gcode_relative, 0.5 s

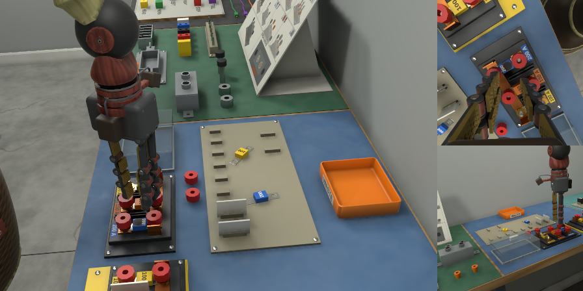R 456 54 83, 0 1 -100, -97 25 0, 31. Camera 696 -511 583, -15 81 -57, 99 15 -4

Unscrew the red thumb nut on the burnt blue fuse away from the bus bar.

G91 G1 X-22.0 Y-23.7 Z-5.0 A-0.1 B-0.1 C-38.1 S31.4
